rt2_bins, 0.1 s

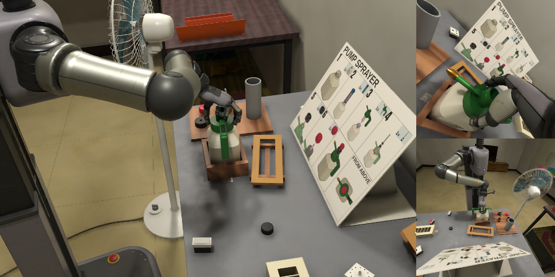R 462 -113 151, 0 0 -100, 87 -49 0, 59, tips 6 3 104, 23 74 106, 8 76 105, -9 36 47. Base. Camera 131 -1023 796, 24 77 -59, 93 -35 -8

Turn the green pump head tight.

0 128 129 140 129 128 130 48 128 127 128 129 129 128 128 129 128 127 128 129 128 128 128
